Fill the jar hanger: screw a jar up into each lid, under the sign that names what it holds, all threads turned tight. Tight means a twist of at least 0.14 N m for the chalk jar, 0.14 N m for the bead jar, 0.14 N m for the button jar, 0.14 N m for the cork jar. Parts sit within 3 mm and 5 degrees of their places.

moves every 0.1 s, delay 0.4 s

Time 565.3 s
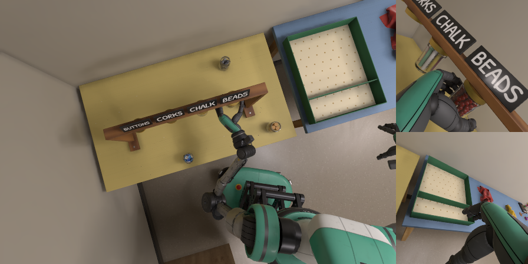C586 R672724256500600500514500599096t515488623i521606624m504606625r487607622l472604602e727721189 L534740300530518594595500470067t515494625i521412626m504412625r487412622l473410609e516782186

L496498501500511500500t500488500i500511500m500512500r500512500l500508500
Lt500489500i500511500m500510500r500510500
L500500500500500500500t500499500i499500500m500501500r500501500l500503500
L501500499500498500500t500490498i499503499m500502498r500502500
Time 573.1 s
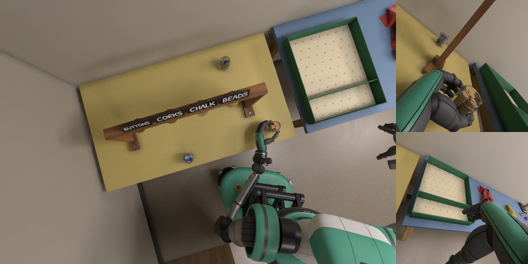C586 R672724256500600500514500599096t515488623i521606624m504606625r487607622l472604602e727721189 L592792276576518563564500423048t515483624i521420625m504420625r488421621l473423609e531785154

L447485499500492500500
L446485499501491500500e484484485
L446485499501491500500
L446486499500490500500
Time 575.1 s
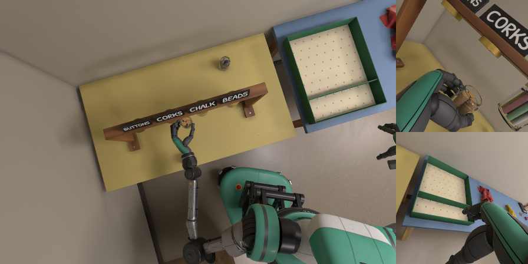C586 R672724256500600500514500599096t515488623i521606624m504606625r487607622l472604602e727721189 L482758278532518593595500468048t515483624i521420625m504420625r488421621l473423609e497755141

hold
hold
hold
hold
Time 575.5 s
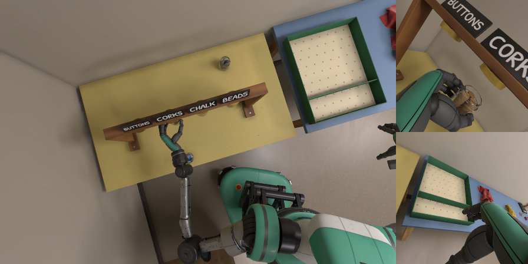C586 R672724256500600500514500599096t515488623i521606624m504606625r487607622l472604602e727721189 L472751281527517595596500473048t515483624i521420625m504420626r487421622l473423609e491750145

L500494499
L500489498499500500500
L501483498498500501500
L501479497498500501500
L500480498e495488498
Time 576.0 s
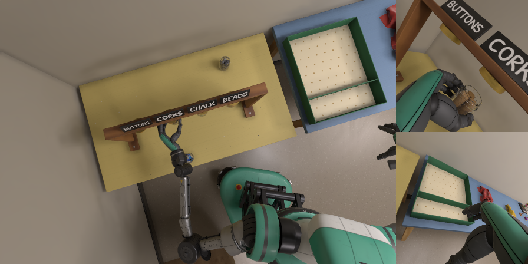C586 R672724256500600500514500599096t515488623i521606624m504606625r487607622l472604602e727721189 L471750281526517595596500474048t515483624i521420625m504420626r487421622l473423609e492751146

L500484499499500501500e497494501
L500487500e499500502
L501488500e500502502
L500490500e500502502
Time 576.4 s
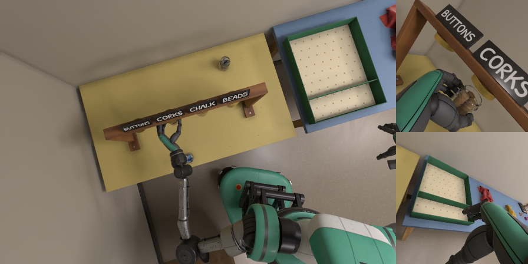C586 R672724256500600500514500599096t515488623i521606624m504606625r487607622l472604602e727721189 L471744280526520595596500474048t515483624i521420625m504420626r487421622l473423609e489746145

L500493499e501504502
L502496499500496500500
L503498499500490500500
L504499499500482500500
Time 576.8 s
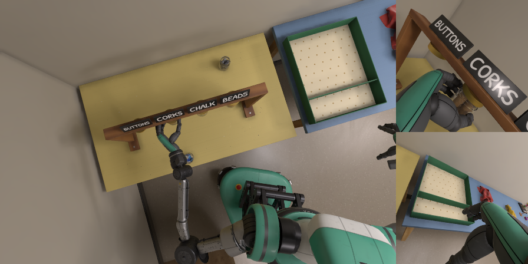C586 R672724256500600500514500599096t515488623i521606624m504606625r487607622l472604602e727721189 L471738280526521594596501474048t515483624i521420625m504420626r487421622l473423609e489745146

L506500500500476500500e501521525
L506501500501473500500e495511531
L506502501500473500500e491503538
L506502501500473500500e492503545
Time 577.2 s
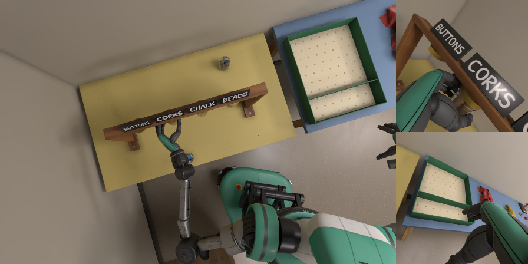C586 R672724257500600500514500599096t515488623i521606624m504606625r487607622l472604602e727721189 L471737280519521596598500480048t514483624i521420625m504420626r487421622l473423609e490749148

L505502501500474500500e496505548
L504502501500479500500e501508541
L503503500499485499500e505509529
L502504500499493499500e506509515
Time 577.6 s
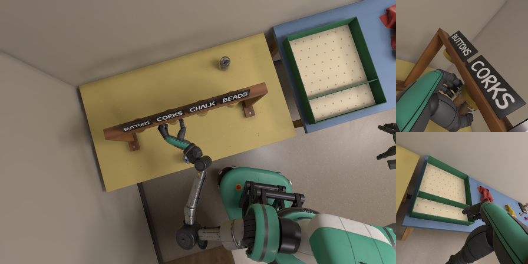C586 R672724256500600500514500599096t515488623i521606624m504606625r487607622l472604602e727721189 L472737280482521596598501518048t514483624i521420625m504419626r488421622l473423609e488755161

Le506509504
L500504499
L500504499
hold
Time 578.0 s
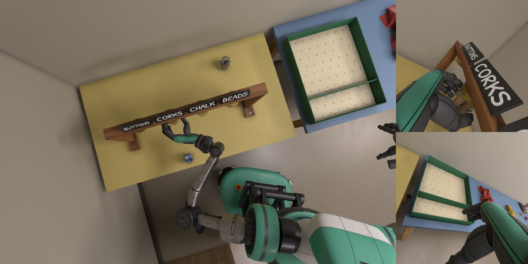C586 R672724257500600500514500599096t515488623i521606624m504606625r487607622l472604602e727721189 L472737280454520586588500547048t515483624i521420625m504420626r488421622l473423609e488757178

hold
L500504500499499499500t500487498i500507499m500505499r500502500e503504502
L500505501499498499500t500499500i500500501m500501500r500500501e506507505
L499505501500497500500t500501500i500499500m500499500r500499500l500499500e507509506
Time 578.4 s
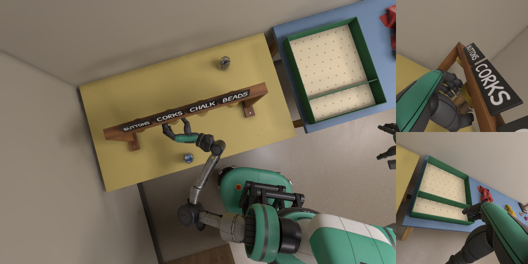C586 R672724256500600500514500599096t515488623i521606624m504606625r487607622l472604602e727721189 L472737280452520586587501549048t515483624i522420625m504420626r488421622l473423609e490759179

L499505502500499500500t500501500i500499500m500498500r500498500l500498500e506509502
L498505502501507501500t499501500i500498500m500498500r500497499l500497500
L497504501504517502500t499502500i500497500m500497500r500497500l500496500
L496506499506526502500t499509500i499491500m500492500r500492500l500489500
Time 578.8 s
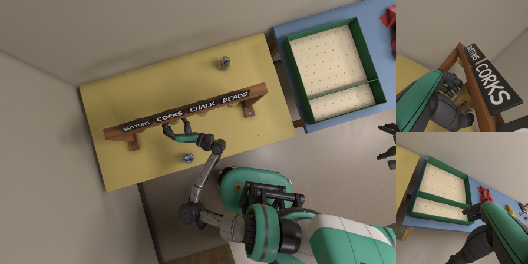C586 R672724256500600500514500599096t515488623i521606624m504606625r487607622l472604602e727721189 L472737280450520584586501551051t516485624i522419626m505419626r488420622l473423609e491761180

L495505498508531502500i499493500m500493500r500494500e511502441
L495505498509534501500t500506500i499498500m499497500l500494499e509494443
L495505499509534501500m499501500e505486452
L494504499509534500500l500499500e497477464
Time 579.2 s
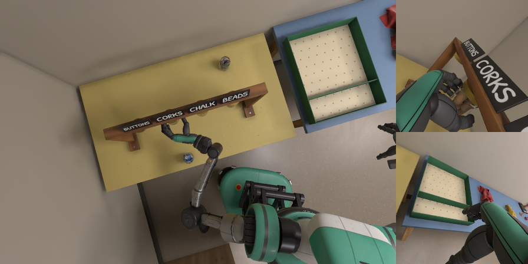C586 R672724257500600500514500599096t515488623i521606624m504606625r487607622l472604602e727721189 L472739282464516592593500537056t515487624i522416626m505416626r488417622l473419609e493764175

L494502500509534499500m500501499e487467476
L495501500508532497500
L496499500507528497500t500497500m500503500r500502500l499501500
L496499501504520498500t500492500i500506499m500508500r500508500l500507500
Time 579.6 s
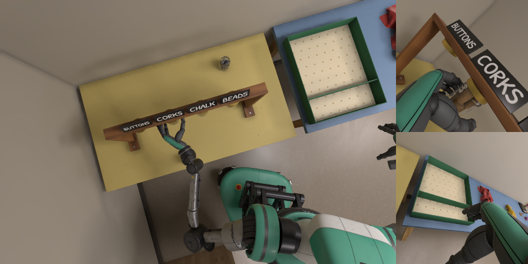C586 R672724256500600500514500599096t515488623i521606624m504606625r487607622l472604602e727721189 L472741282511504599599500489068t515494624i521412626m504411626r488411622l473413610e497763152

L498499501501512499500t500490500i500510499m500510500r500510500l500509500
L500499500500505500500t500496500i500509500m500505500r500505500
L501499499500500500500t500497500m501500500
L501499499500498500500t500497500i500502500m500502500r500501500l499502500
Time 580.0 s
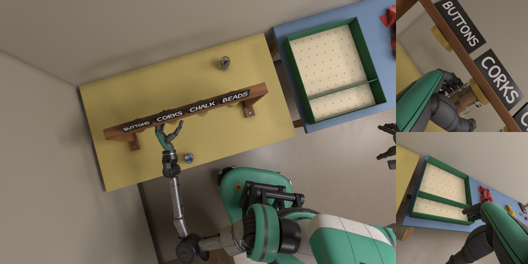C586 R672724256500600500514500599096t515488623i521606624m504606625r487607622l472604602e727721189 L471741281552493585585500448065t515493624i521412626m504414625r488413622l473413610e490748147

L502499499500496500500t501486498i500508499m500505499r500502499
L502500499500492500500t502476495i500513498m500508498r500503499l500502500
L502500498500486500500i500513498r500504499
L503501498500478500500t501479496i500514498m500509498
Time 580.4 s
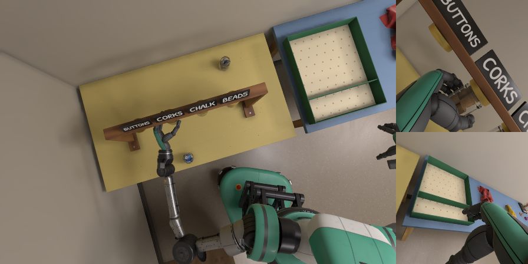C586 R672724256500600500514500599096t515488623i521606624m504606625r487607622l472604602e727721189 L471741281557492582582500442052t515486624i521419626m504418625r488419622l473420609e487743148

L504501498500472500500t501483497i499512499m500508499r500503500
L505502498499469500500t500485498i499510499m500507499e548565523
L505502498499468499500t500487498i499509499m500506499r500502500e551558534
L505503499500468499500t499489498i500508499e552549543
